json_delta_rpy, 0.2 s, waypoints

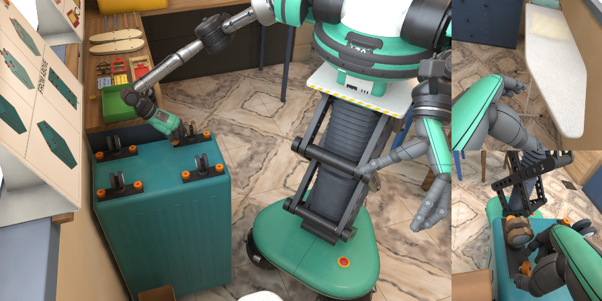R 287 -503 749, -24 -9 -97, -33 94 -1, 20, tips 15 22 125, 15 71 125, 6 43 74, -10 40 66, -21 39 60. L 483 211 1109, 59 -40 -70, -36 -91 21, 96, tips 15 12 123, 21 -106 124, 4 -106 125, -13 -107 122, -28 -104 102. Base. Camera 944 232 1568, -58 -45 -68, -60 80 -2

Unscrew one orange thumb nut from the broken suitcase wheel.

{"right": {"position": {"x": 2.1, "y": 1.6, "z": -3.2}, "rotation": {"roll": -0.6, "pitch": 2.1, "yaw": 0.0}, "grip": 0.20, "thumb": {"thumb_x": 0.1, "thumb_y": -0.2, "thumb_z": 0.0}, "index": {"index_x": -0.1, "index_y": -0.5, "index_z": 0.2}, "middle": {"middle_x": -0.1, "middle_y": -0.1, "middle_z": 0.0}, "ring": {"ring_x": -0.2, "ring_y": 0.2, "ring_z": -0.3}, "little": {"little_x": 0.3, "little_y": 0.0, "little_z": 0.0}}, "left": {"position": {"x": 0.0, "y": -0.2, "z": 0.3}}, "base": {"forward": 0.0, "left": -0.1, "turn_left": 0.0}}
